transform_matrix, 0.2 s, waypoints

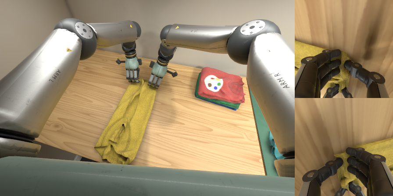R 616 -2 17, -14 23 -96, -95 24 20, 8, tips 0 -11 141, 23 13 144, 0 14 145, -23 13 145. L 645 110 17, -24 -13 -96, 95 -24 -20, 6, tips 0 10 141, 23 -15 144, 0 -13 145, -23 -14 145. Base. Head 4 56. Camera 127 5 596, 55 4 -83, 7 -100 0
right matrix: -0.277 -0.950 -0.141 0.616 -0.944 0.242 0.226 -0.002 -0.181 0.196 -0.964 0.017; gripper: 0.008; thumb: 0.000 -0.011 0.141; index: 0.023 0.013 0.144; middle: 0.000 0.014 0.145; ring: -0.023 0.013 0.145
left matrix: 0.201 0.951 -0.236 0.645 0.962 -0.236 -0.134 0.110 -0.183 -0.200 -0.963 0.017; gripper: 0.006; thumb: 0.000 0.010 0.141; index: 0.023 -0.015 0.144; middle: 0.000 -0.013 0.145; ring: -0.023 -0.014 0.145
base: 0.000 0.000 0.000
head: 0.069 0.978

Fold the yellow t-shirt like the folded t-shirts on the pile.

right matrix: -0.279 -0.949 -0.150 0.613 -0.944 0.242 0.226 -0.001 -0.178 0.205 -0.963 0.015; gripper: 0.002; thumb: 0.000 -0.009 0.141; index: 0.023 0.011 0.145; middle: 0.000 0.011 0.145; ring: -0.023 0.010 0.145
left matrix: 0.199 0.949 -0.246 0.642 0.964 -0.235 -0.127 0.110 -0.178 -0.211 -0.961 0.015; gripper: 0.001; thumb: 0.000 0.007 0.141; index: 0.023 -0.013 0.145; middle: 0.000 -0.010 0.145; ring: -0.023 -0.011 0.145
